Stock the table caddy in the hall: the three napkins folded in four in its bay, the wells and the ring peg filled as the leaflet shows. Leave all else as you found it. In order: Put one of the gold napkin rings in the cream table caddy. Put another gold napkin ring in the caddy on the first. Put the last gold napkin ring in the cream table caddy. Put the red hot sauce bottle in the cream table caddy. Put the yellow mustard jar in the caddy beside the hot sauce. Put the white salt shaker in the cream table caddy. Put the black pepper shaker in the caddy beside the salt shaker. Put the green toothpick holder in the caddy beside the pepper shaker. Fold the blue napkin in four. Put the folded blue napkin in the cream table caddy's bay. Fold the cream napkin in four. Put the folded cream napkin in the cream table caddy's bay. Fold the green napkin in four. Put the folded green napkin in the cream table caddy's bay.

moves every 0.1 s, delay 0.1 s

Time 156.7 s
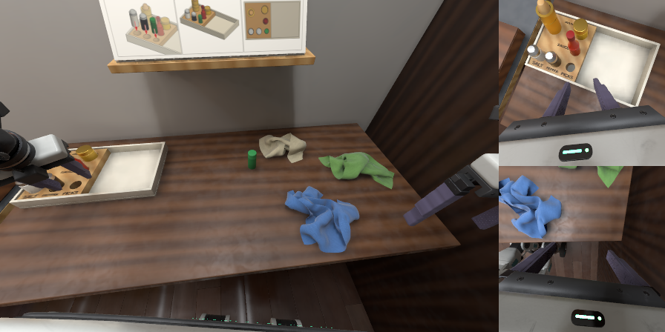C549 R600588286501600500600499494128e622488222 L382598322476590536583500555057e361533232 E503549

L542500500501514500503
L543501504501513500500
L543502506501512500500
L544503507501511500500
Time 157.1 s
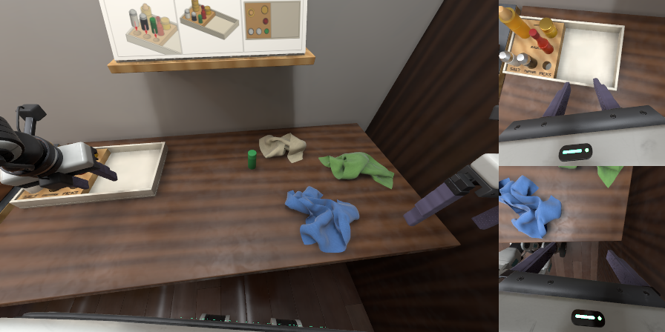C549 R600588286501600500600499494128e622488222 L400598322483589542593500537057e362535236 E503549

L545502508501510499500
L544502508501511499500e508506530
L544502507501511500500
L544501507502511500500
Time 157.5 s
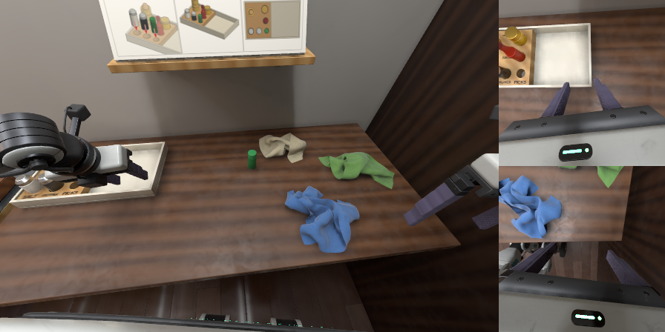C549 R600588286501600500600499494128e622488221 L420599325491589545598500521060e365538249 E503549

L545502507501511500500
L545502508501511500500
L544502508501511500500
L544502507501510500500
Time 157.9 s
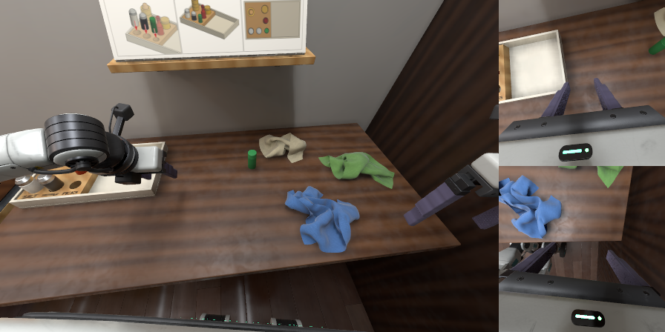C549 R600588286501600500600499494128e622488221 L440600328498588548600500504060e372542264 E503549

L545502507501510499500
L544502508502511499500e524505527
L543503509502511500500e525504526
L542503512501510500500e528504526
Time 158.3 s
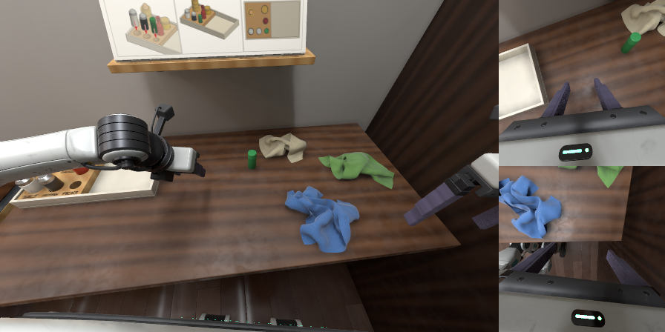C549 R600588286501600500600499494128e622488221 L460601331506587549599500488060e382546277 E503549

L542503515500509500500
L540503518501509499500
L539503520501508499500
L538504520500507500500
